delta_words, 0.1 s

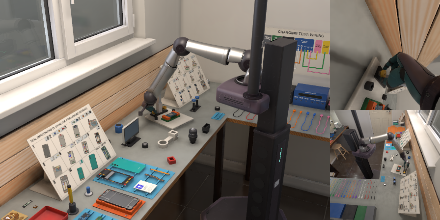R -83 1011 2183, 45 77 45, -70 -1 72, 11, tips 10 26 124, 16 62 124, 6 44 65, -9 41 58, -21 40 52. Base. Camera 1053, 0 42 91, 100 1 0

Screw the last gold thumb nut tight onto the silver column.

R right 1 near 1 ccw 3 close 11t510535486i505473488m500501499r499501499l500500500 B500500500
